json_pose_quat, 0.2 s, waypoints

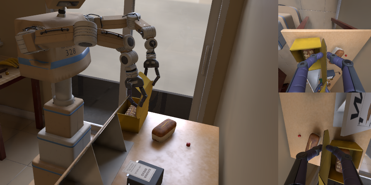R 520 -139 1055, 30 -3 -95, -96 -2 -30, 5, tips 0 -10 146, 0 11 147. L 509 159 1050, 21 -34 -92, 98 12 18, 5, tips 0 10 146, 0 -11 147. Base. Camera 798 -1189 1628, -23 87 -42, 95 30 8
{"right": {"position": [0.520, -0.139, 1.055], "rotation": [0.094, -0.704, 0.694, -0.117], "gripper": 0.005, "thumb": [0.000, -0.010, 0.146], "index": [0.000, 0.011, 0.147]}, "left": {"position": [0.509, 0.159, 1.050], "rotation": [0.197, 0.663, 0.720, -0.055], "gripper": 0.005, "thumb": [0.000, 0.010, 0.146], "index": [0.000, -0.011, 0.147]}, "base": [0.000, 0.000, 0.000]}

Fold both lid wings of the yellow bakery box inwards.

{"right": {"gripper": 0.000, "thumb": [0.000, -0.005, 0.146], "index": [0.000, 0.006, 0.147]}, "left": {"gripper": 0.000, "thumb": [0.000, 0.005, 0.146], "index": [0.000, -0.005, 0.147]}}
